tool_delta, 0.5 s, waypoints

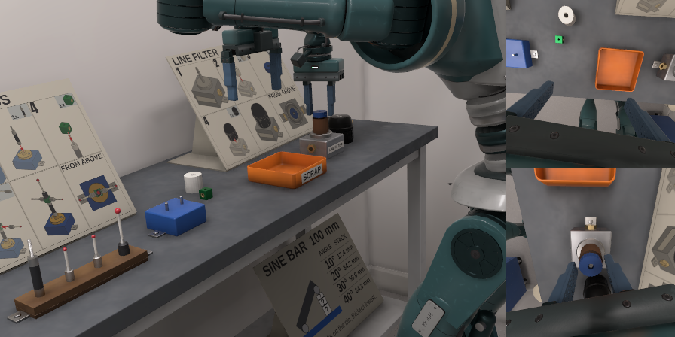R 135 318 1452, -1 100 0, -91 -1 42, 43. L -14 215 1228, 0 100 0, 73 0 69, 110. Base. Camera 428, -2 30 95, 100 8 0

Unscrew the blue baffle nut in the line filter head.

R500500500500500502476 L500500500 B500500500
